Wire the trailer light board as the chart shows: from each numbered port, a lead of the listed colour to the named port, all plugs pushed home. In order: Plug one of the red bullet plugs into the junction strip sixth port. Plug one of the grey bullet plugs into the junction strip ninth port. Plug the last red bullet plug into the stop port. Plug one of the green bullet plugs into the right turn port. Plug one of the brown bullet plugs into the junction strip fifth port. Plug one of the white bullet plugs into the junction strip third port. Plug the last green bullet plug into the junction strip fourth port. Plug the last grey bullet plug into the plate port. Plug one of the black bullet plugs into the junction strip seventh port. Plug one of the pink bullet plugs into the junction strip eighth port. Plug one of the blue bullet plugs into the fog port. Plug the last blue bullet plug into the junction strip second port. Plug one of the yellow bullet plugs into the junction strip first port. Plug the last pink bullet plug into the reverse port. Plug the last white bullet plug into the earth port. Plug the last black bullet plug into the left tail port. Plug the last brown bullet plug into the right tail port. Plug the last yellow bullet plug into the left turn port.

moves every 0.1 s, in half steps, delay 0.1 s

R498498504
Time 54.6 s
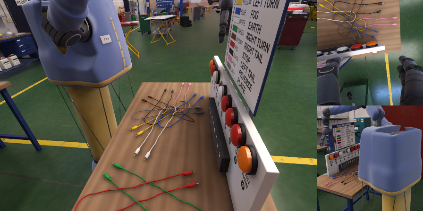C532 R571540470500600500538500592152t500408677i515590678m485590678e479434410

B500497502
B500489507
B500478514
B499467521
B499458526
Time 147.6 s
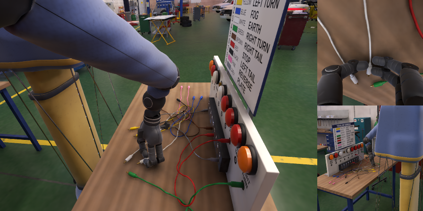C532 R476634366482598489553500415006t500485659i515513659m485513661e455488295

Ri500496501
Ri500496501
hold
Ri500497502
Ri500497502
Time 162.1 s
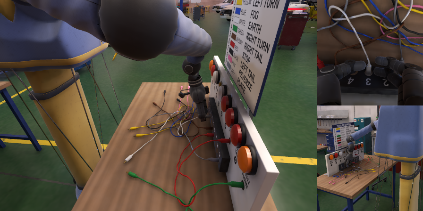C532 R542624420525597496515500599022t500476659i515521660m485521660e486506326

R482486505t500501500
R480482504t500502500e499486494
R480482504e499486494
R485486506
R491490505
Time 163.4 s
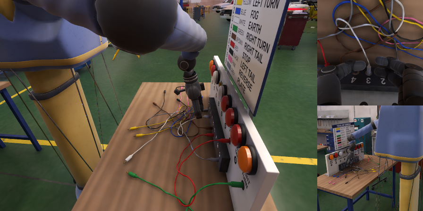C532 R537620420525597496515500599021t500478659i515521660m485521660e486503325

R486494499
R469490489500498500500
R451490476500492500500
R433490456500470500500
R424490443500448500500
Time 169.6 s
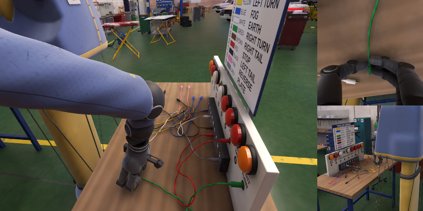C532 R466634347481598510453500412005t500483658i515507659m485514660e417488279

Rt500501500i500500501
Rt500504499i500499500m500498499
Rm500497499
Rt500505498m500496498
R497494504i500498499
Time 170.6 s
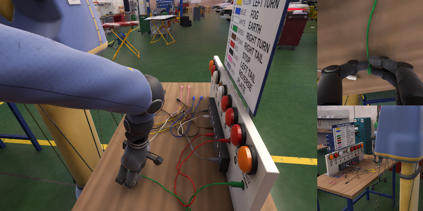C532 R466629347481598511453501412003t500484659i515505659m485514660e415486278

R499468503
R497476504
hold
hold
hold
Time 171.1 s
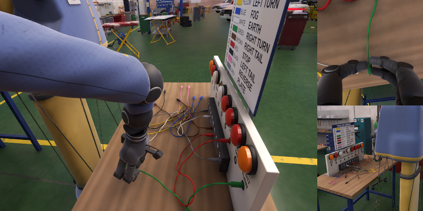C532 R466625347481598511453500412003t500484659i515506659m485514660e413484277

R502484512
R504472525498508501500
R506468537498530501500
R507472546500554500500e489492497
R507476546501566502500
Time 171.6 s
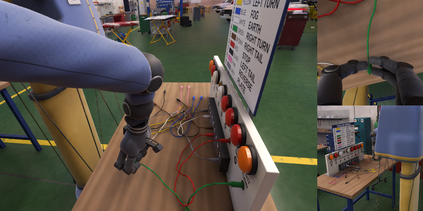C532 R467619354483598514435500424003t500484659i515506659m485514660e413483277

R506480542501572502500t500505497i500497499m500496498
R505484538500574500500t500506497m500495498
R505486538500574500500i500496498
R506486540503574501500t500507496i500495497m500494497
R506488540503574501500t500508495i500494497m500493497e472502494
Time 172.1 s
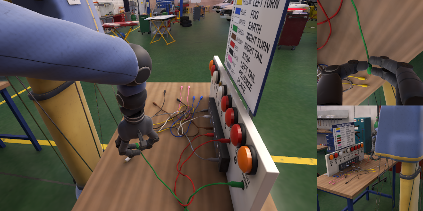C532 R470616363493598521404498474002t500485659i515505659m485513660e409484276

R504488541502572499500e478500496
R505488543502572499500e486502499
R506488542502574499500e490504498
R506490542502574499500t500509495
R505490543502574499500
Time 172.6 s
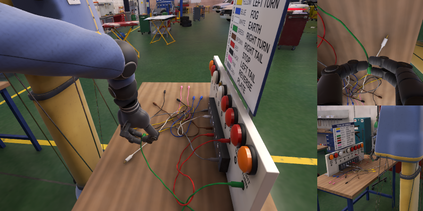C532 R472613373508597521408499540002t500484659i515504659m485513660e406485276

R505492543503574501500
R505492543501574502500
R506492545500572500500e551516511
R505492543502568499500e560510518
R506494540502566499500
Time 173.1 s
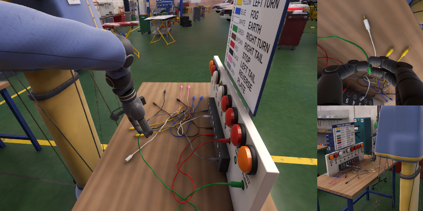C532 R474612384520597513453498588001t500485659i515504659m485513660e416489279

R505496538500562500500
R505494538500558500500
R505496538500554500500
R508502545500552500500
R510506553500546500500e620512567
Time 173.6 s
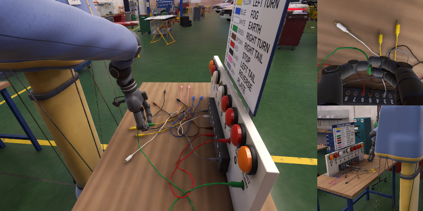C532 R476611393524597502505497600001t500485659i515504659m485513660e440493287

R506510542498530501500e588512555
R502510524e537510523
R504508512t500508495i500496498e505508502
R510500506t500505497i500497499m500496498e499500498
R525498509i500498499e504496500
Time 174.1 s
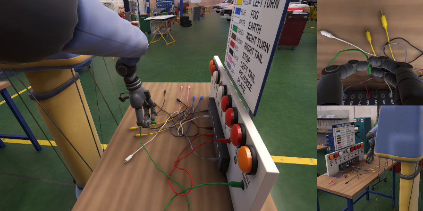C532 R478614400524597497523497597002t500485659i515505659m485513660e460497299

R539498513m500496499e510496506
R548498518e513496507
R550498517e511498508
R549500515e510498506
R549502515e513496507
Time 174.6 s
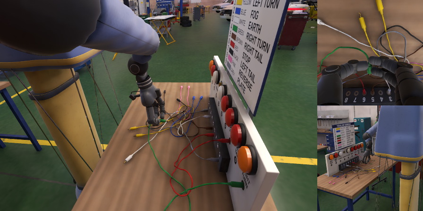C532 R490615403523597497523498597002t500484660i515505660m485513661e465496303

R550500514
R550502514
R549502515
R550504514
R552504513
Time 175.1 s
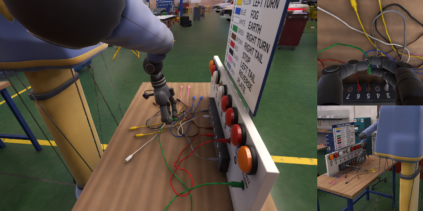C532 R504616406523597497523498597002t500484660i515505660m485513661e471495308

R550504512e511500508
R549506510e510500506
R549508510e510502506
R549510510e510508510
R550510509e511508512
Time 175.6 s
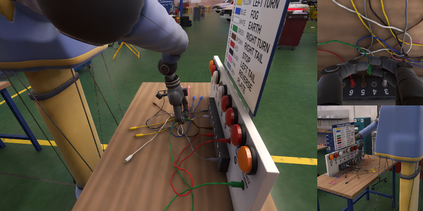C532 R517619409523597497523497597002t500484660i515505660m485513661e476496312

R549512508e510506510
R547514507e509506509
R541514505
R536512504
R524508503
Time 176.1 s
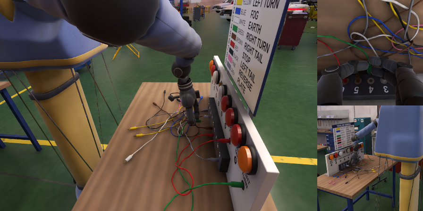C532 R530623410523597497523498597002t500484660i515505660m485513661e480497317

R513504502
hold
hold
hold
hold
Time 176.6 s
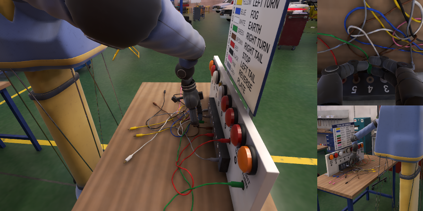C532 R533624410524597497523497597002t500484660i515505660m485513661e481498318

hold
R504498500501500497500
R509496500500498496500
R513494500
R514494501
R514496501
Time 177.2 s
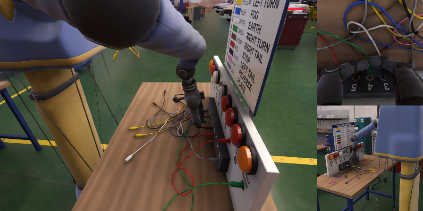C532 R536624409526597497522497598002t500484660i515505660m485513661e480498317

R510498502
R507500501
R507500501
R507498501
R507498501
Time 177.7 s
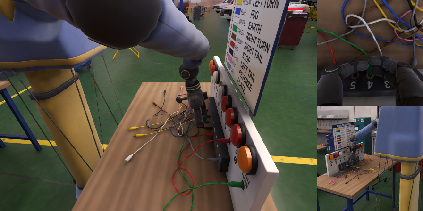C532 R539624409526597497522497598002t500484660i515505660m485513661e481499318

Ri500497499m500496498
Rt500506497m500495498
Rt500507496i500496498
Rt500508496i500495498m500494497
Rt500509495i500495497m500493497
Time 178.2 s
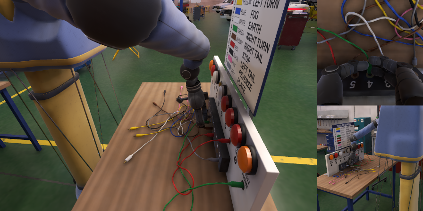C532 R539624409526597497522497598002t500485660i515505660m485513661e481499318

R501496502t500514491i500491494m500489494
R503496501t500520486i500486491m500484491
Rt500521485i500485490m500482490
R504498503
R504498503t500522484i500486491
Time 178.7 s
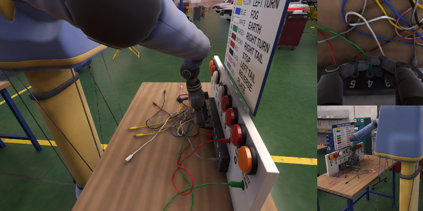C532 R539624409526597497522497598000t500485660i515502659m485513660e481498318

R505498502
R507498501
R512498501
R512498501
R515498499e504494503
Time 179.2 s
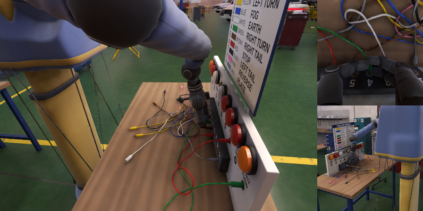C532 R540624408526597497522497598000t500485660i515502659m485512660e481499318

R518498500
R520498499
R517498498
R515498499
R512498498t500519487i500490493m500485493
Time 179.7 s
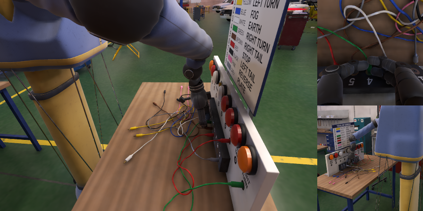C532 R542624408526597497522497598000t500485660i515502659m485512659e482498319

R508498498t500508494i500502498m500495497
R506498499t500496499i500515501m500506500
R504498500t500493498i500518501m500509501
R503498501t500491499i500517501m500509501
R496498500t500491500i500513501m500505501
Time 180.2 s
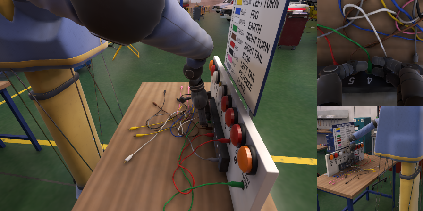C532 R543624409526597497522497597015t500482657i515518659m485520660e482498319

R488496499t500492502i500507501
R483492502
R480486504t500500501
R478480505t500503500i500498500
R482482505i500497500
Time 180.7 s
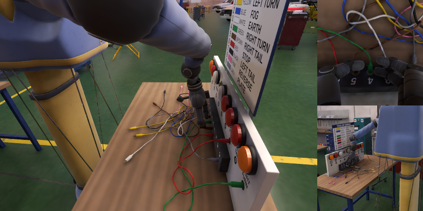C532 R539622408526597497522497598026t500475659i515525660m485521660e481497318

R489488506i500496500
R493492504
hold
hold
hold
R495496503
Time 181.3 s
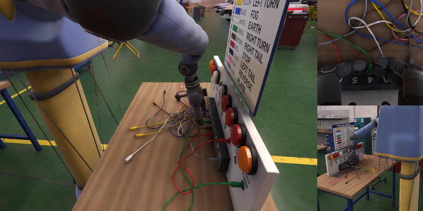C532 R537620409526597497522497598021t500477659i515521660m485521660e480496317

R489492508
R484488525498498501500
R484484547498492501500e525496525
R502486580499482503500e545498551
R522490609497472504500e563502575
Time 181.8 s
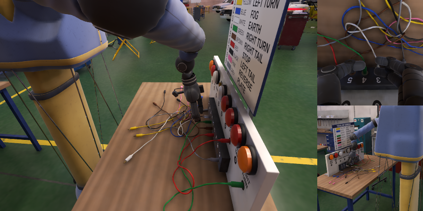C532 R535618418525597499515497599021t500477659i515521660m485521660e486495323

R539498620497466504500e569504590
R546506616497466504500e563508593
R545516596497474504500e550516580
R535522574499482503500e535520565
R519522544500490500500
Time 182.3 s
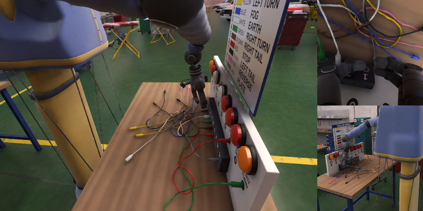C532 R546620443521598502491500600021t500477659i515521660m485521660e500497343

R508514519
R500506504
hold
hold
R499498503
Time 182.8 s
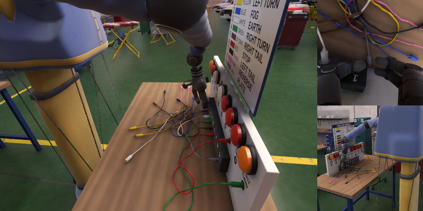C532 R548624447521598503488500599021t500477659i515521660m485521660e503499348

hold
R499504503
R498514501
R500528500
R503538501500502500500
R503538501
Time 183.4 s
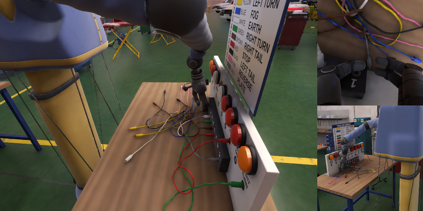C532 R548628447521598503488500599021t500477659i515521660m485521660e502502349

R501530502
R498520501
R496510502
R496502502
R498502501
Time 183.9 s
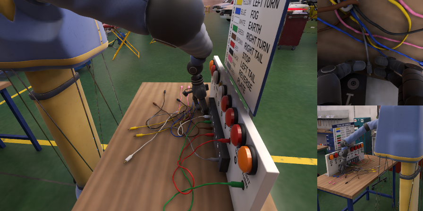C532 R548634447521598503489500599021t500477659i515520660m485521660e502507350

R498502501
Ri500501501
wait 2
Rt500505500i500497501m500495500
hold
Rt500505500i500496501m500495500
Rt500504500i500496501m500495500
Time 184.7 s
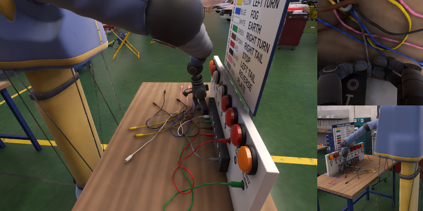C532 R548635447521598503489500599012t500482659i515517659m485517660e502507350

Rt500503500m500495500
Rt500503500i500497502m500495500
Rt500499499i500497501m500500499
Ri500496501
Ri500496501
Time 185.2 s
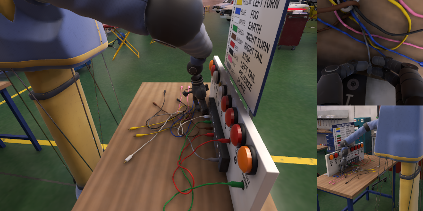C532 R548635447521598503489500599007t500484659i515513659m485514660e502507350

Rt500499500i500496501
Ri500497501
Rt500501500i500501501
Rt500505498i500499500m500497499
Rt500507497i500498499m500495498
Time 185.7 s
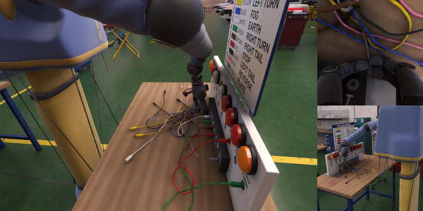C532 R548635447521598503489500599005t500484658i515509659m485514660e502507350

R498496501t500507497i500496499m500494498
R498490501e503490501
R498482501
R497474504t500504498i500498499m500496498
R497470504t500503499m500496499
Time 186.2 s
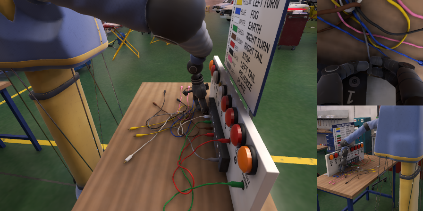C532 R548633447521598503489500599003t500485658i515508659m485514660e502505350

R499464503
R498466501i500499500
R498472501t500504498
R498482501
hold
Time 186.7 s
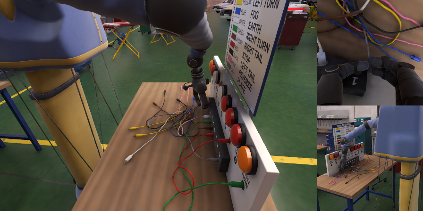C532 R548625447522598503489500599003t500485659i515508659m485514661e502501348

R499496503
hold
hold
R490482498
R477466494
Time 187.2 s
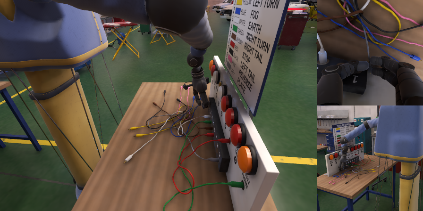C532 R548625447521598502489500599003t500485659i515508659m485514661e503500348

R444454485t500504497i500498499m500495497e487474466
R411454477t500504498m500495498e479476457
R388460469500502500500e472478447
R377468466499506498500t500505497i500497499
R376474462499510498500t500506496m500494497
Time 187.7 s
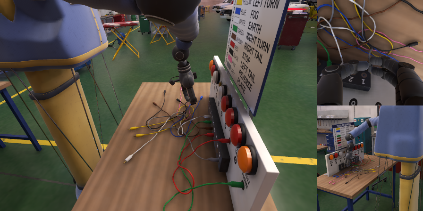C532 R525613440523597502491500600003t500485659i515507659m485514661e497494337

R381478455498514496500t500507496i500496498m500493497
R400474436500518496500t500508496e457486441
R432468416500518496500t500508495i500495497m500492496
R492466404497518495500t500508495
R547468405497518495500m500491496
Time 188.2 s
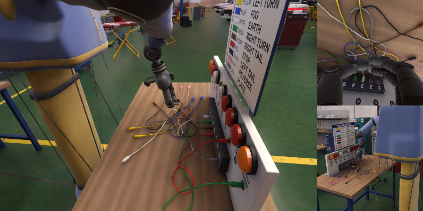C532 R504607423528596500504499600002t500486659i515507659m485514661e488491324

R583474413497518495500t500507496i500496498m500492496e441468432
R596480421497518495500t500505497i500498499m500494497e455470449
R602488436497516495500e469486467
R595496449497514495500e480498479
R576500464t500507496i500497498m500493497e489500488
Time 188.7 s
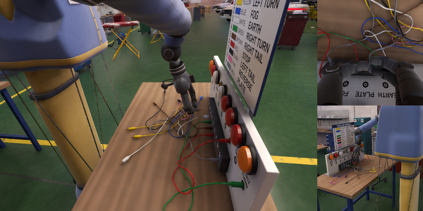C532 R530602401532595493521500598002t500485660i515507659m485514661e475484310

R555506480e495506496
R532504492499502498500t500508495i500496498m500492496e497508495
R515500499t500506496i500498499m500494497e497502495
Rt500505497
hold
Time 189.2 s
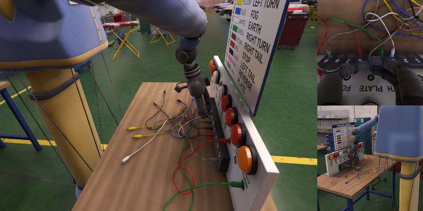C532 R539604397532594492523500597002t500486660i515507659m485514661e475484310

hold
R499498503m500495498
hold
hold
hold
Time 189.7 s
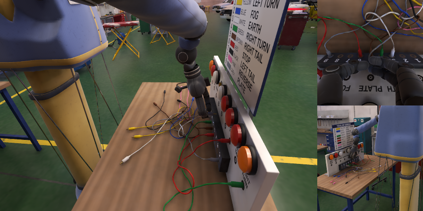C532 R539604397532594492523501597002t500485660i515507659m485514661e475484310

hold
hold
R497494504
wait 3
R504498503499502494500
R510496502499506489500
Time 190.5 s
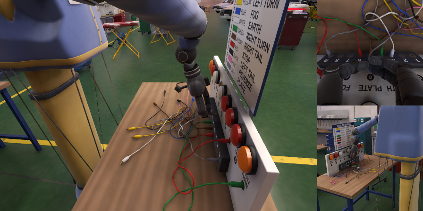C532 R539603397533594492523501597002t500485660i515507659m485514661e475484310

R512496501
R513494500
R513496500
R510498502
R507500501
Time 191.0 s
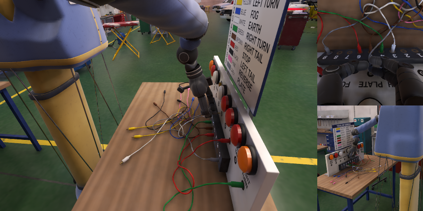C532 R543603397536593491525500597002t500485660i515507659m485514661e476485310

R507500501
R507498501
R505496502
R504496503
Rm500494497
